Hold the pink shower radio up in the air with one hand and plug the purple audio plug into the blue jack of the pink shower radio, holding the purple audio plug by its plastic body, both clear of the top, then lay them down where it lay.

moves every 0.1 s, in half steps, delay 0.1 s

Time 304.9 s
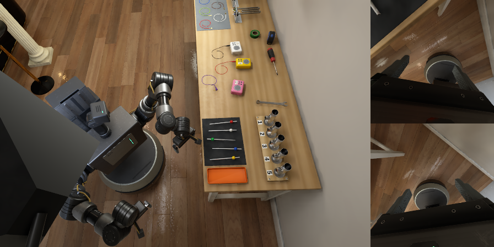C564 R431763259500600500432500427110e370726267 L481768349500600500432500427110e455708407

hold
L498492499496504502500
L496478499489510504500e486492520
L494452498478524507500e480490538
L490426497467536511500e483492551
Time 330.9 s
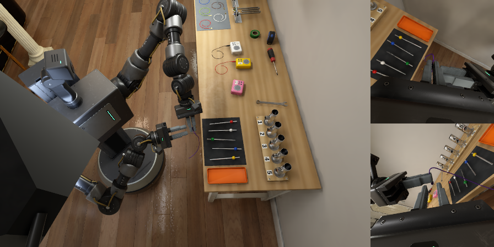C564 R487720349596503529515580442023e397754274 L494718346517580442404499471006e473643446

R526504512503504500500
R528502511
R525502508500502500500
R519500506
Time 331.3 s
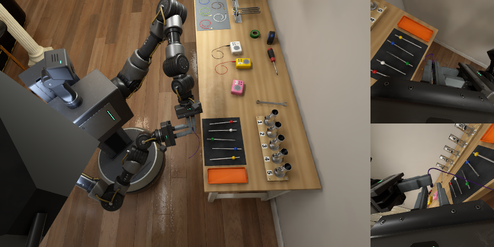C564 R492720351596503527514581443023e399754278 L494718346517580442404499471006e473643446

R510500503
R504500501
hold
R500500500
R500500500500500500477
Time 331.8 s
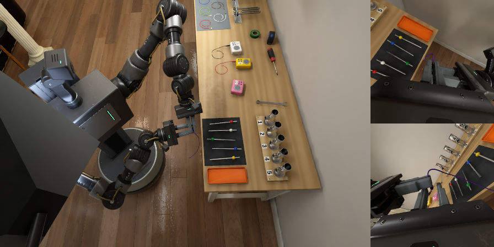C564 R494720351596503526513581442023e401753280 L494718346517580442404499471006e473643446

hold
hold
hold
hold
hold
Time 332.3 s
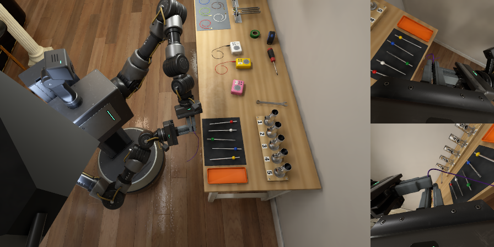C564 R494720351596503526513581442007e401753280 L494718346517580442404499471006e473643446

hold
hold
hold
hold
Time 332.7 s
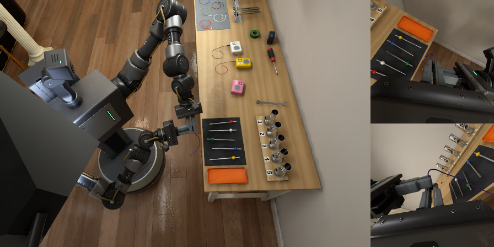C564 R494720351596503526513581442007e401753280 L494718346517580442404499471006e473643446

hold
hold
hold
hold
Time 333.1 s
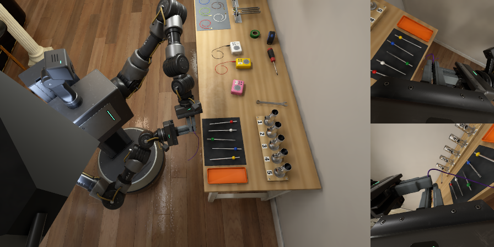C564 R494720351596503527513581442007e401753280 L494718346517580442404499471006e473643446

hold
hold
hold
hold
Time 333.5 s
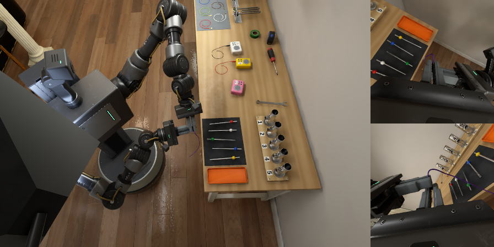C564 R494720351596503527513581442007e401753280 L494718346517580442404499471006e473643446

hold
hold
hold
hold
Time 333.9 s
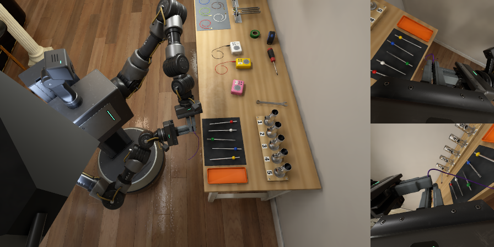C564 R494720351596503527513581442007e401753280 L494718346517580442404499471006e473643446

hold
hold
hold
hold
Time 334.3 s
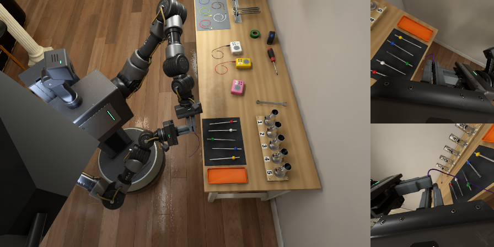C564 R494720351596503527513581442007e401753280 L494718346517580442404499471006e473643446

hold
hold
hold
hold
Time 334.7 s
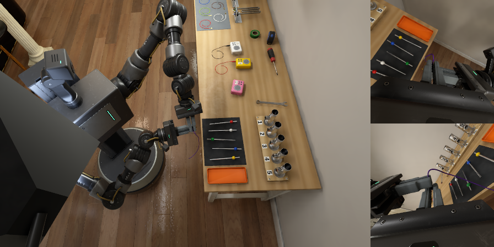C564 R494720351596503527513581442007e401753280 L494718346517580442404499471006e473643446

hold
hold
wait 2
L500498500500500500514
hold
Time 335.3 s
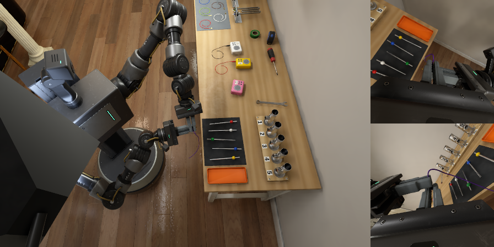C564 R494720351596503527513581442007e401753280 L494718346517580442404499471006e473643446

hold
hold
hold
L497496503
L496492507500500500540
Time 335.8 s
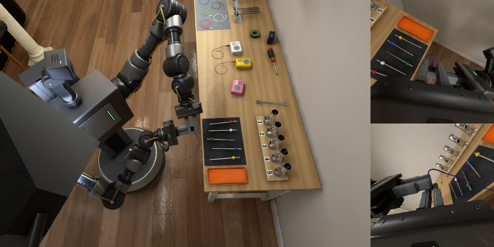C564 R494721351596503526513581442007e401753280 L494718346517580442404499471020e473643446

L498482514500500500540
L500474521500500500540
L515470529500500500540
L534472534501502498540
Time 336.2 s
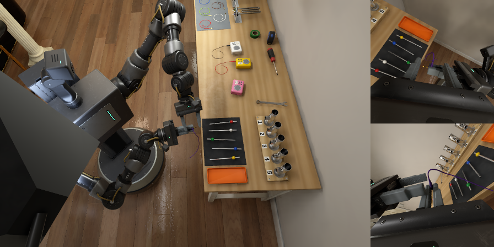C564 R494720351596503526513581442007e401753280 L494714349517580442404499471063e471643450

L559482542504508495533
L574496553509518489500
L579514565517532483500
L577528579525544477500
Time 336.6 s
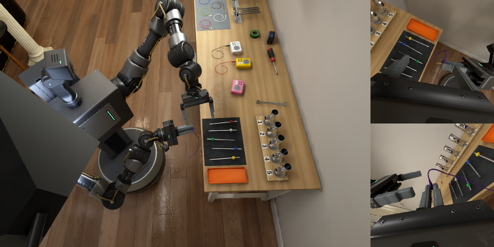C564 R494720351596503526513581442007e401753280 L503711357516581443403503477110e471648457

L574536589529556472500
L570538594532562469500
L570540597532566472500
L571542598532568472500
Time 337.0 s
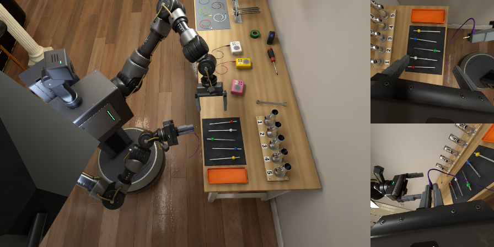C564 R494720351596503526513581442007e401753280 L518717374512588453403520514110e471650459

L571542598531570476500
L569542598530570478500
L569540598530572481500
L570540597530572484500
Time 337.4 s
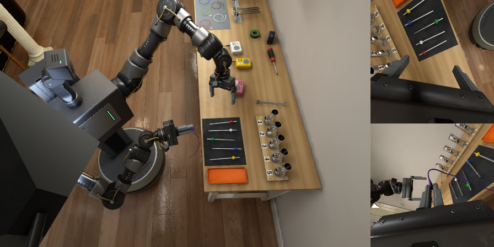C564 R494720351596503526513581442007e401753280 L532725393507594467425527561110e473647453

L570538597529574488500
L570540597528574489500
L570540597525574492500
L570540597525574495500
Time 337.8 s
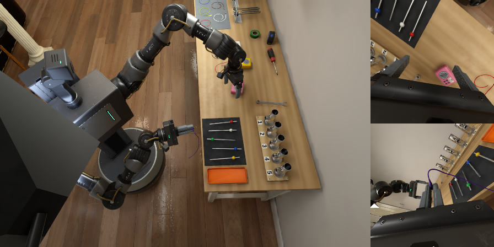C564 R494720351596503526513581442007e401753280 L545733412503598482467518593110e479646441

L562542587524568497500
L552546574520558498500
L535546551511540499500
L521546531507524498500
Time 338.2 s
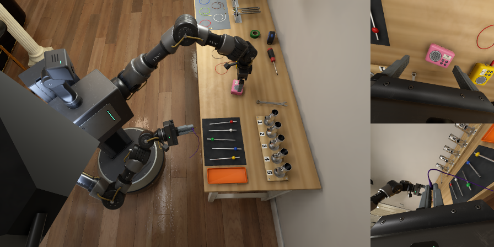C564 R494721351596503526513581442007e401753280 L558741430500600497513503599110e489653430

L510538513504510498500
L505526504
L501514498
hold
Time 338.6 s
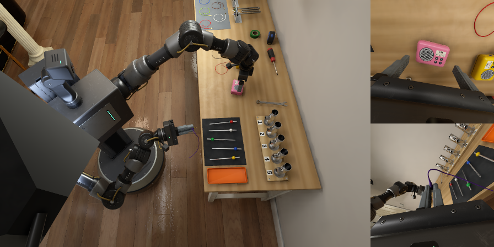C564 R494720351596503526513581442007e401753280 L561749434500600500523500597110e493659429

hold
hold
L498508499
L498518499
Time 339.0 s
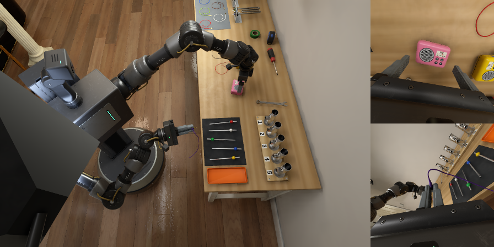C564 R494720351596503526513581442007e401753280 L561750434500600500523500597110e493659429

L498536499
L498548499
L498550499
L498540499
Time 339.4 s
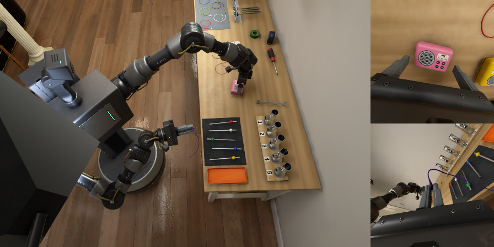C564 R494720351596503526513581442007e401753280 L560756434500600500523500597110e495662430

L498528499
L498516499
L500508500500502500500
L500502500
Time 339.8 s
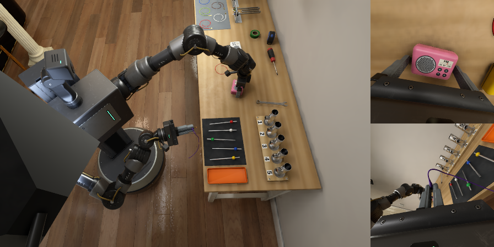C564 R494720351596503526513581442007e401753280 L560762433500600500523500597110e496665430

hold
L500498500500500500460
L500498500500500500460
L500498500500500500460
hold
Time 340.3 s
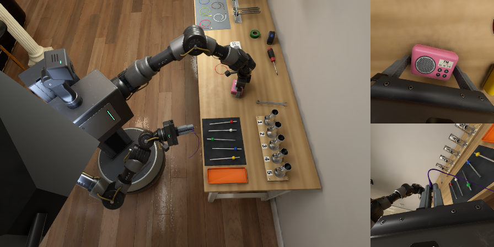C564 R494720351596503526513581442007e401753280 L560763433500600500524500597102e496666430

L500500500500500500460
L498500499500500500490
L498500499498500499490
L498500499500500500490
L500500500
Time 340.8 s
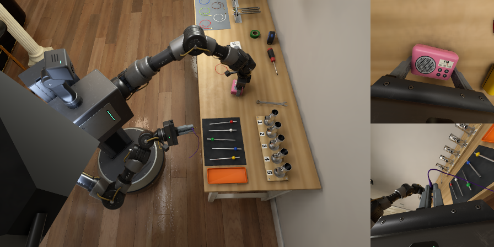C564 R494720351596503526513581442007e401753280 L560763433500600500524500597090e496665430

hold
hold
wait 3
L500490500
L500478500
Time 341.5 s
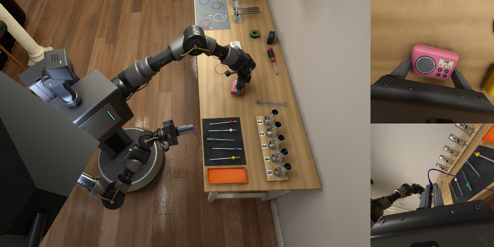C564 R494720351596503526513581442007e401753280 L560763433500600500524500597089e496666430

L497456497498502499500
L494442492498506499500
L485434477495522496500
L479438461493540496500
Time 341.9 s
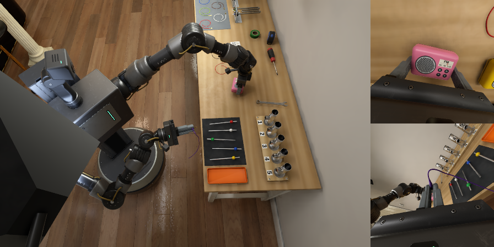C564 R494720351596503526513581442007e401753280 L560754432501600499527501596089e493659430

L464450440487560494500
L454460424484576491500
L448468416484584488500e459454523
L446470412485588484500e462470541
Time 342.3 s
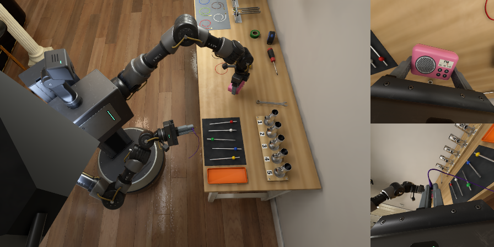C564 R494721351596503526513581442007e401753280 L554746422503600491560505580089e487651430

L448472410483588480500e467484556
L448472410484588479500e472496560
L448470410484588476500e475496550
L446470409485588471500e479500543
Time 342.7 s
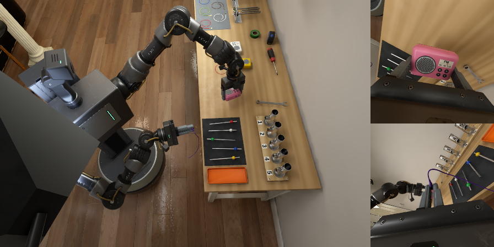C564 R494720351596503526513581442007e401753280 L544741405507597478595501532089e480646440

L448470410486586470500e480496530
L446470409487586466500e485500527
L448470410487584463500e489500522
L446470412487582460500e490496515
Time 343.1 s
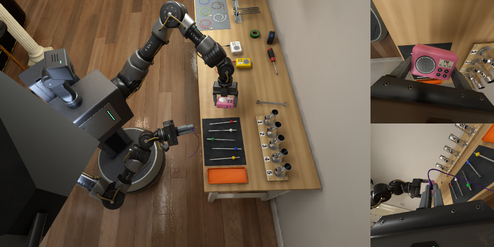C564 R494721351596503526513581442007e401753280 L534735387509593464594480474089e476646446

L446470412488582456500e495502515
L446470412489578454500e498504509
L447472420491568458500e499502502
L448476429493558462500e495492493
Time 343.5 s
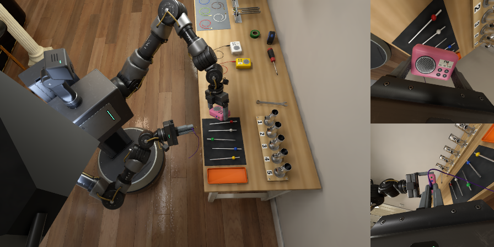C564 R494721351596503526513581442007e401753280 L523729369512586451557454432089e474646449

L446482446495542472500e492488493
L446488462496526483500
L451492477498512493500e495500506
L458496485e502508513
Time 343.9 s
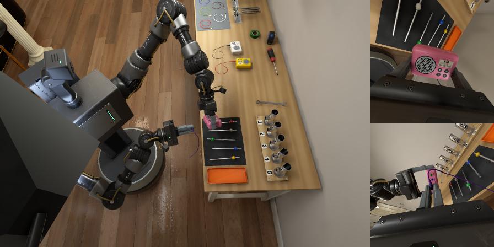C564 R494720351596503526513581442007e401753280 L513726358513582444524443422089e473644448

L470498492
L480498496
hold
hold
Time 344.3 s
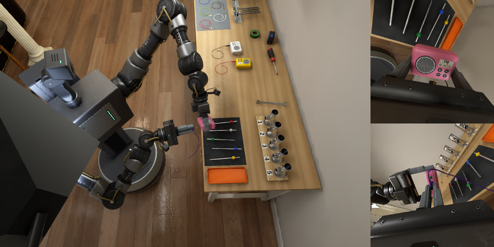C564 R494720351596503526513581442007e401753280 L507725356513582444522442421089e473644449

hold
hold
hold
hold
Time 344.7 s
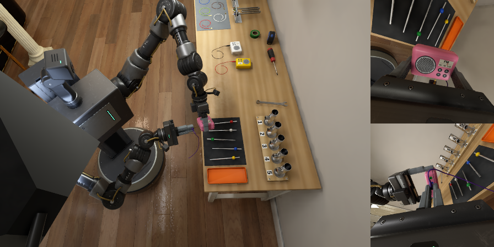C564 R494720351596503526513581442007e401753280 L506725355513582444522442421089e473644449

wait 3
R500500503501502498500
R503502505
R508504509500502497500
R511502509500502497500
